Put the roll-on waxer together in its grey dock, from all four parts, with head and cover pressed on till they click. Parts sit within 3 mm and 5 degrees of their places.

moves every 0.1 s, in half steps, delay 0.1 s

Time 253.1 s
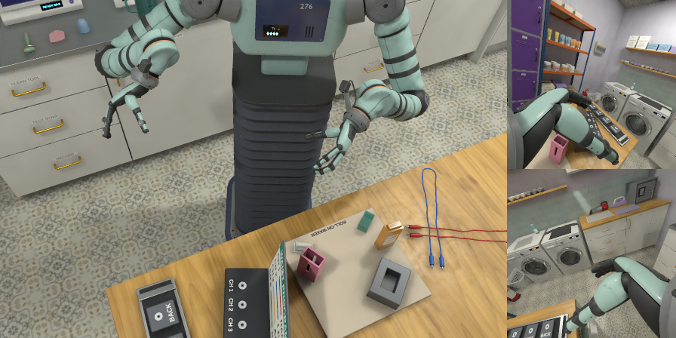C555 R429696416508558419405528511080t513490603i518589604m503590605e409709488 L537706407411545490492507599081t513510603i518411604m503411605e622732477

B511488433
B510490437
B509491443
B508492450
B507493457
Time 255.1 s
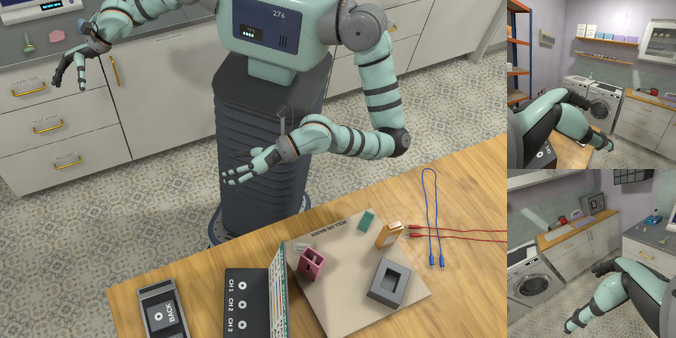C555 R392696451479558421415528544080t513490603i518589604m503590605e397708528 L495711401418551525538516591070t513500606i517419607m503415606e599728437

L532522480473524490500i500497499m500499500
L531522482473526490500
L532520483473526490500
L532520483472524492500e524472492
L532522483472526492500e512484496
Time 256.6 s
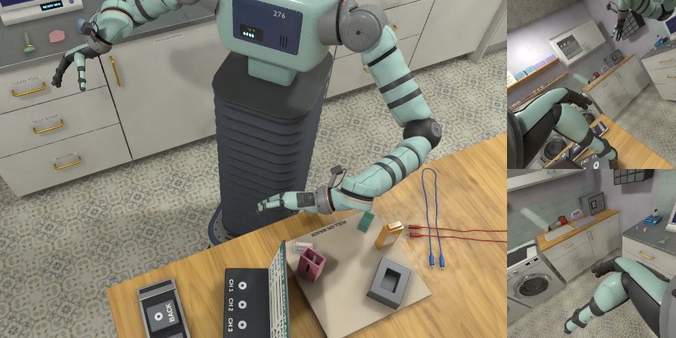C555 R392696451479558421415528544080t513490603i518589604m503590605e397708528 L523734384457589514590542511081t513508604i518413605m503413605e613713430

L531524484472526489500
L530524486473524490500
L530524486474524488500
L530524486474524488500
L530524486473524490500
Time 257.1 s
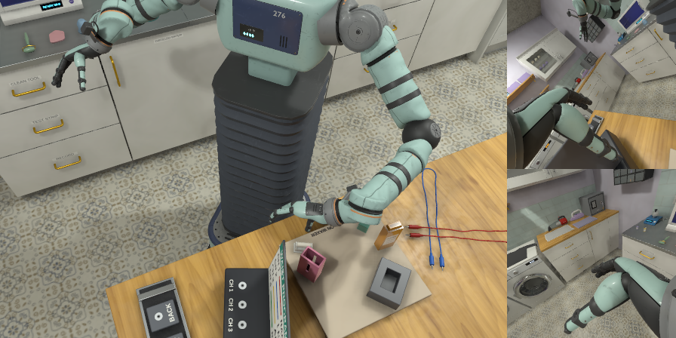C555 R392696451479558421415528544080t513490603i518589604m503590605e397708528 L531741380467594501593533482081t513508604i518413605m503413605e612712429

L530524486473524490500
L530526486473524490500
L530526486473526490500
L530524486473524490500
L528524487476522489500
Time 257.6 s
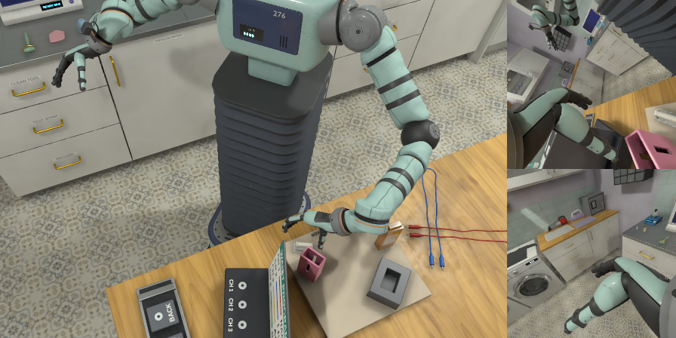C555 R392696451479558421415528544080t513490603i518589604m503590605e397708528 L540750374474595481586514451081t513508604i518413605m503413605e611712428

L524522489478520490500
L524522489481516493500
L523522491487512494500
L516518494492508497500
L509512497
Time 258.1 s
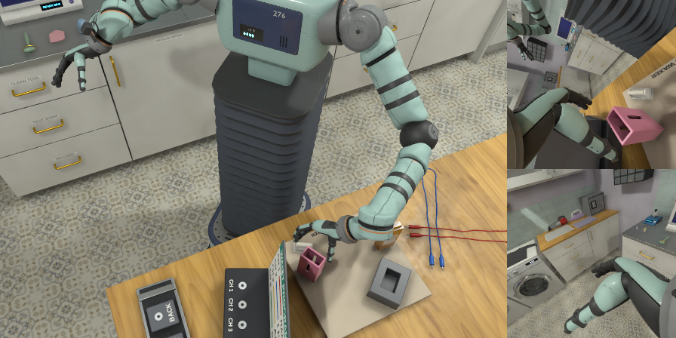C555 R392696451479558421415528544080t513490603i518589604m503590605e397708528 L546756371476593471578501438081t513508604i518413605m503413605e610713429

L506504499498500499500
hold
hold
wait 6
L501494503
hold
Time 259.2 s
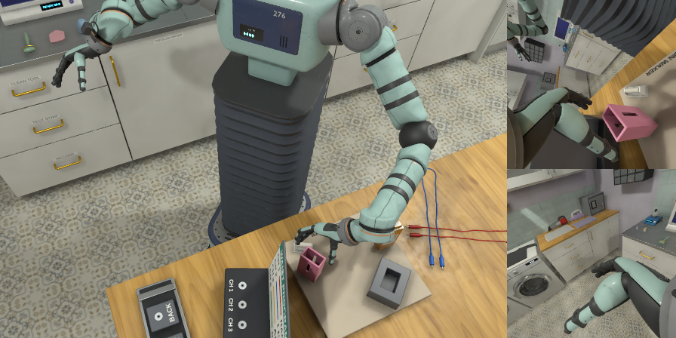C555 R392696451479558421415528544080t513490603i518589604m503590605e397708528 L547757370477593470578500438081t513508604i518413605m503413605e610714429

hold
hold
L502508504t500494500i500506500m500504499
L501518506m500504499
L501530506500498500500t500495500i500505500m500505500
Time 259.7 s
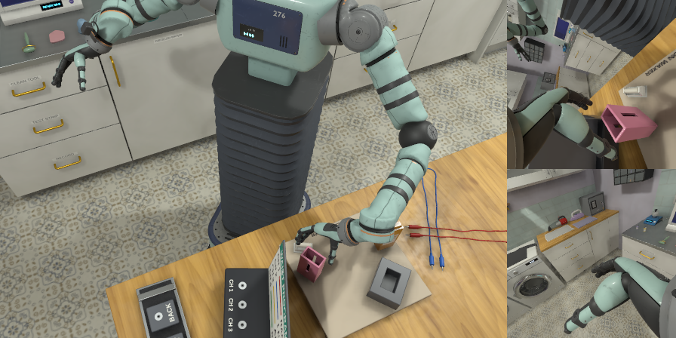C555 R392696451479558421415528544080t513490603i518589604m503590605e397708528 L547758371477593470578500438075t513505605i517417605m503415605e610714429

L502540504t500495500i500505500m500506501
L502538504t500494500i500505500m500506500
L501530503t500494500i500505500m500505500
L501520503t500494500i500505500m500505500
L501510503t500495500i500505500m500505500
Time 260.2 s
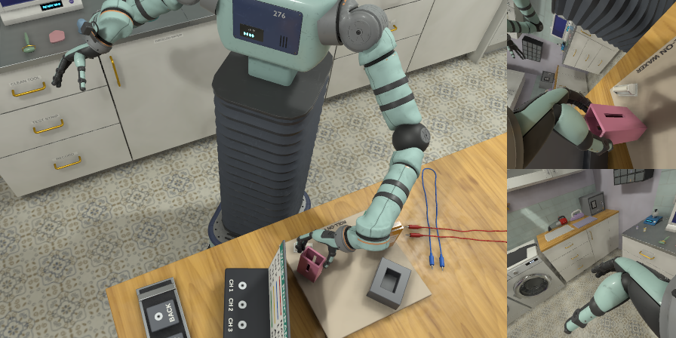C555 R392696451479558421415528544080t513490603i518589604m503590605e397708528 L547768371477593470579500439060t513496604i517425605m504423605e607718431

Lt500495500i500505500m500505500
Lt500500501i501500500m500505500
Lt500494500i500504500m500501500
Lt501482499i500510500m500504500
Lt502472496i499517499m500507499
Lt503471495i499518498m500509499
Lt503471495i500519498m500510499
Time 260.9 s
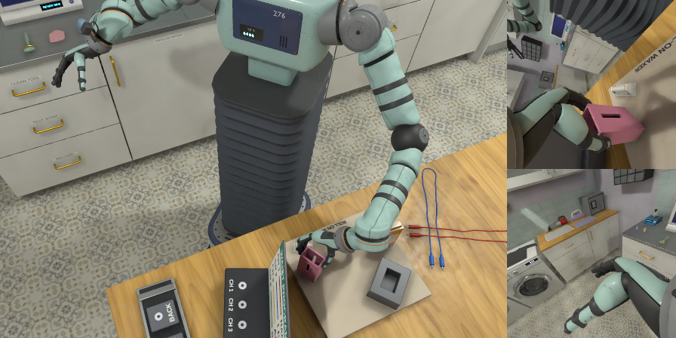C555 R392696451479558421415528544080t513490603i518589604m503590605e397708528 L547769371477593470579500439053t512493605i518428605m503427605e607719431

L502490501500498500500m500510498
L503480502500496500500
L509474501499490502500
L516474501499482502500
L523476501499474502500
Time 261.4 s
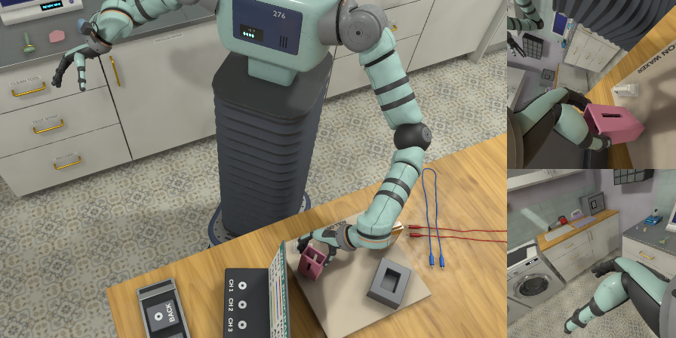C555 R392696451479558422415528544080t513490603i518589604m503590605e397708528 L548766371478593469581500442052t513493605i518428605m503428605e609718432

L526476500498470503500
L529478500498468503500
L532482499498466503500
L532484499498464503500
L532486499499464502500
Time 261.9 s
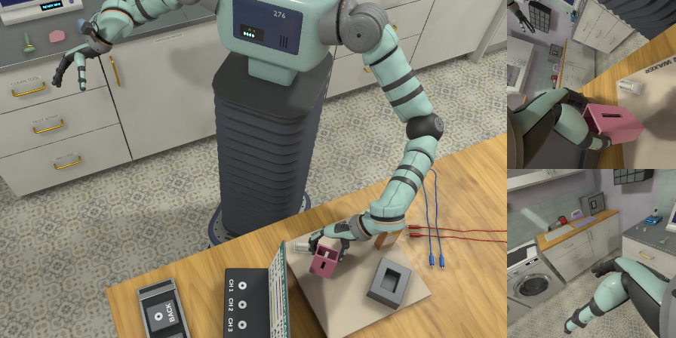C555 R392696451479558421415528544080t513490603i518589604m503590605e397708528 L556761370487592462596502471052t513493605i518428605m503428605e620717441

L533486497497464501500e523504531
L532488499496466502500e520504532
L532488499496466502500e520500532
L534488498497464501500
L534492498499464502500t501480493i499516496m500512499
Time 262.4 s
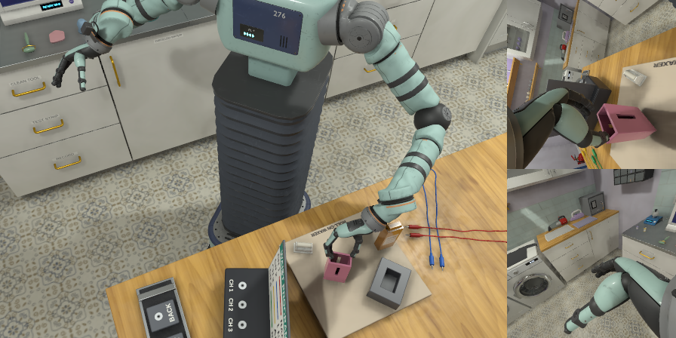C555 R392696451479558421415528544080t513490603i518589604m503590605e397708528 L565758369498591458600503502027t514476603i518440605m503434604e625717448

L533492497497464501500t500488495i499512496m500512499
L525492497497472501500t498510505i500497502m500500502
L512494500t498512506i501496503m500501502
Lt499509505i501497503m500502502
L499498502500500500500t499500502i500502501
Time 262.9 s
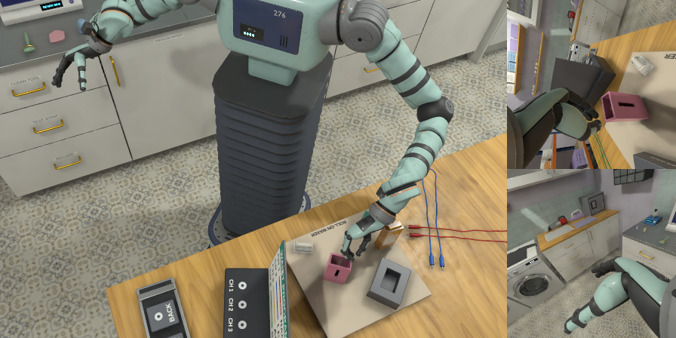C555 R392696451479558421415528544080t513490603i518589604m503590605e397709528 L572757368508590457596504528012t513470603i518448605m503443605e628717454

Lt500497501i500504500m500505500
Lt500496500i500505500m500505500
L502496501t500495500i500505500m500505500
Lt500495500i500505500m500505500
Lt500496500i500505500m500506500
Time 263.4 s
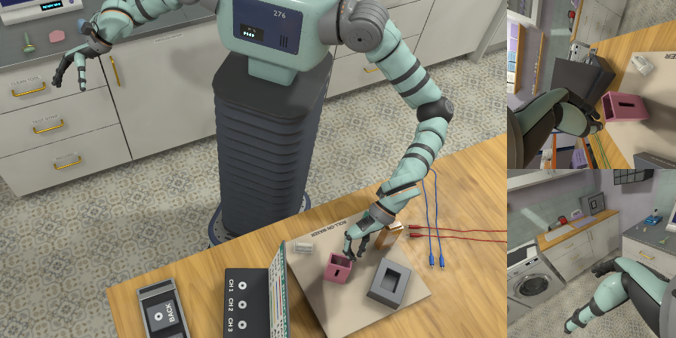C555 R392696451479558421415528544080t513490603i518589604m503590605e397709528 L572757368508590457596504528002t513466605i518453605m503451606e628717454

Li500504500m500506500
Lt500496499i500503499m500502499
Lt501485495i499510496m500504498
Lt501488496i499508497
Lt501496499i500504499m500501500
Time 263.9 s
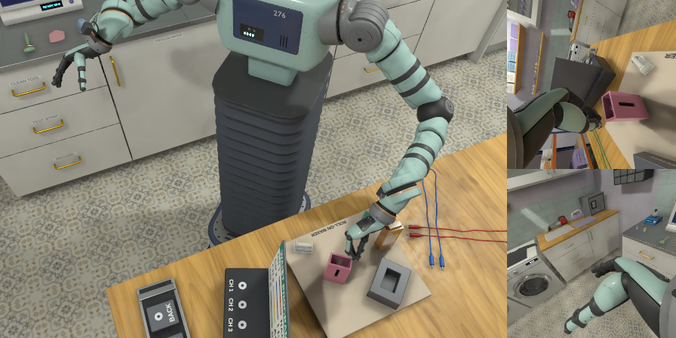C555 R392696451479558421415528544080t513490603i518589604m503590605e397709528 L572757368508590457596504528000t512463605i518457606m503456605e628717454

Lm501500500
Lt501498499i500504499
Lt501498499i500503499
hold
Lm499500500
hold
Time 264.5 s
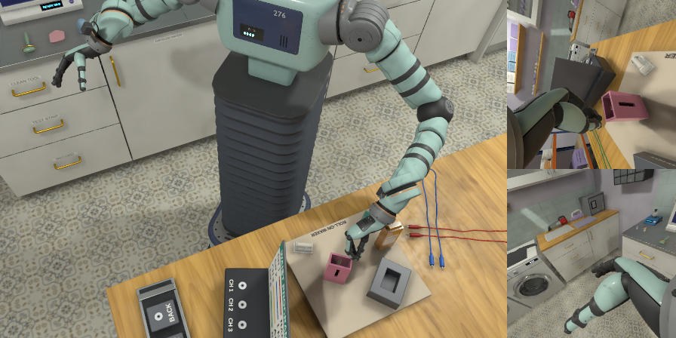C555 R392696451479558421415528544080t513490603i518589604m503590605e397709528 L572757368508590457596504528000t512464605i519458606m503456605e628717454

hold
Lt500497499
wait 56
L501490503t501498499i499500500m500499500
L501482503t500510502i501488503m500488503
L499480502500502500500t500531502i501469503m500474503
L496484502500506500500t501541499i500462500m500466501
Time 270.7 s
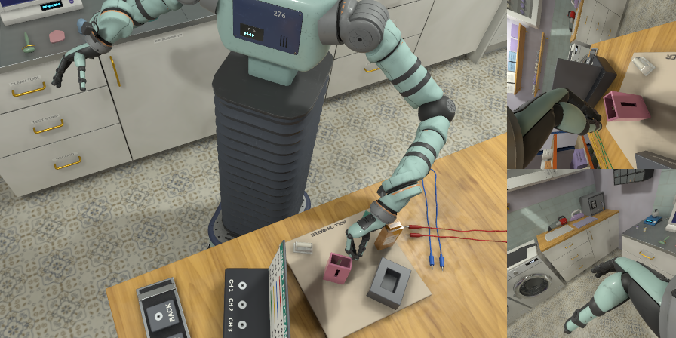C555 R392696451479558421415528544080t513490603i518589604m503590605e397709528 L572754368508590457596504527017t512475607i519446608m503445608e629716453

L494490501500510500500t501534497i499467497m501469498
L492494502503514499500
L492500502503518499500t500507498i499493498
L489504502503522499500
L487508501503524499500
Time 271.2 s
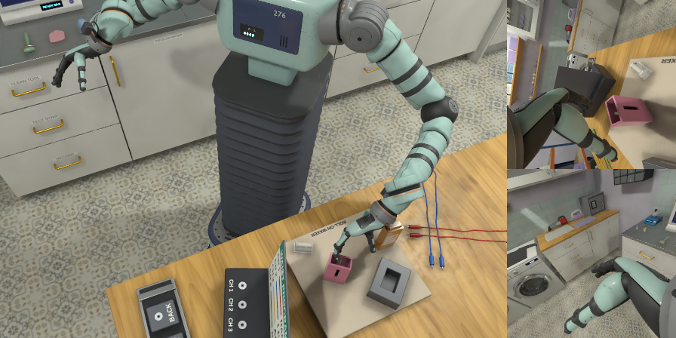C555 R392696451479558421415528544080t513490603i518589604m503590605e397709528 L570754368503591458599503515080t513507604i518415606m504414606e629714450

L487508501503526499500
L489508502504526498500
L489508502502524497500
L491508503501522498500
L493508503501522498500
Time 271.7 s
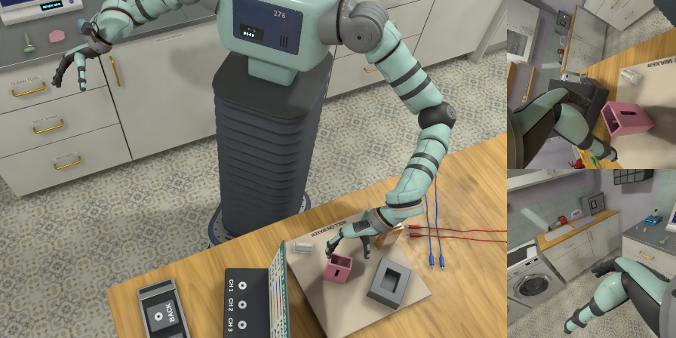C555 R392696451479558422415528544080t513490603i518589604m503590605e397709528 L566758368494592461599501489080t512507604i518415606m504414606e625714444

L494506501501518498500
L493506503501516498500
L496504502501512498500
L499504502501508498500
L498502503501506498500
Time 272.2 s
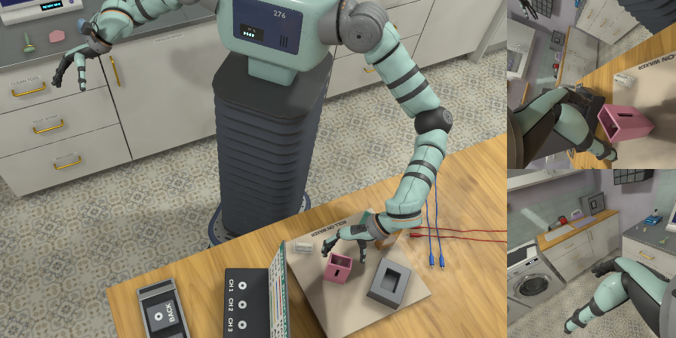C555 R392696451479558422415528544080t513490603i518589604m503590605e397709528 L565760368490592463597500475080t512507604i518415606m504414606e622714441

L498502503501504498500
L499500502500502500500
hold
L501496503
hold
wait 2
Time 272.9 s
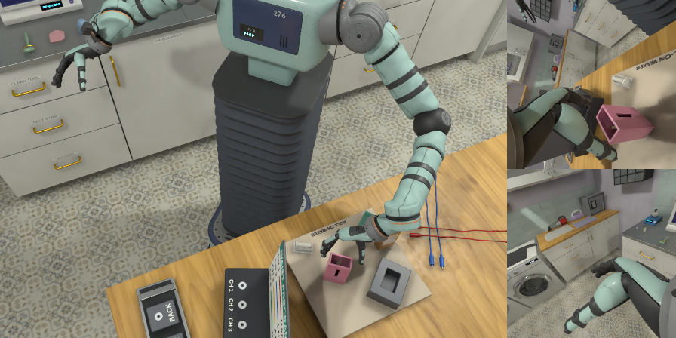C555 R392696451479558422415528544080t513490603i518589604m503590605e397709528 L564761368490593464596500473080t512507604i518415606m504414606e622714440

hold
L501504503t500492501i500502500m500504500
L501512503i500502500
L501520503i500501499m500504499
L501526503t500495500i500498499m500504500
L501526503t500496500m500505500
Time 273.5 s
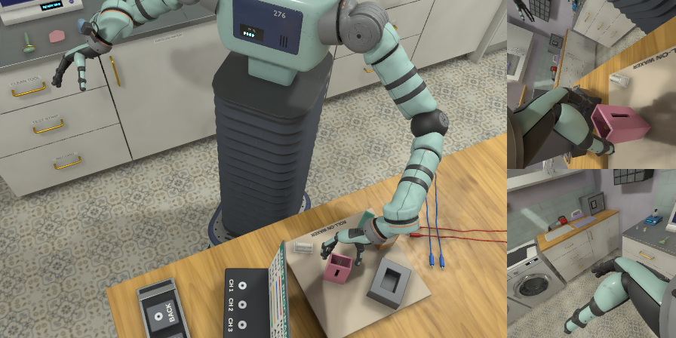C555 R392696451479558422415528544080t513490603i518589604m503590605e397709528 L564766368490593464596500473067t512500605i517421607m504419605e620716441

L502520501500500500500t500496500i500496498m500505500
L502512501t500496500i500492498m500505500
L501506503t500496500m500505500
Lt500496500m500505500
Lt500501500m500505500
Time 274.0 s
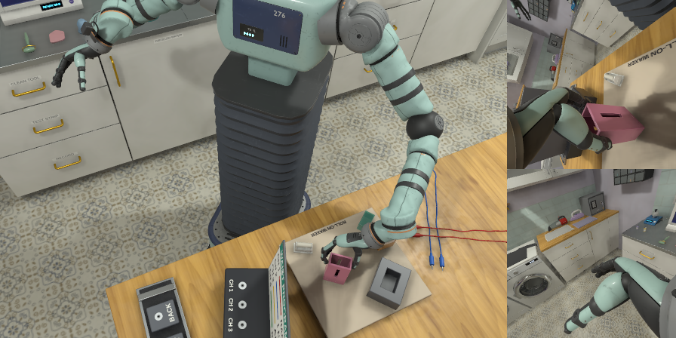C555 R392696451479558422415528544080t513490603i518589604m503590605e397709528 L564770368490593464596500473062t512495605i517414605m504426605e619718441

Lt501496500i500502501m500501500
Lt501484499i500510502m500504499
Lt502473496i500517503m500507499
L501488503t502473495i500516502m500510498
L501480503500496500500t501474495i500513501m500516498
